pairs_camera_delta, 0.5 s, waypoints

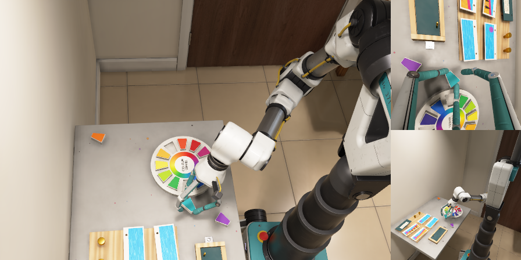R -24 221 1285, -39 67 63, -86 -51 0, 39, tips 0 -28 199, 19 11 198, -23 15 199. Base. Camera 1251, 9 -53 -84

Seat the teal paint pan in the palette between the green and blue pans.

position x=+0 y=-5 z=-7 rotation rx=+0.0 ry=-0.5 rz=-0.2 grip=-15 thumb thumb_x=+0 thumb_y=+4 thumb_z=-1 index index_x=+0 index_y=+0 index_z=+0 middle middle_x=+4 middle_y=-6 middle_z=-1 | base forward=+0 left=-1 turn_left=+0.0
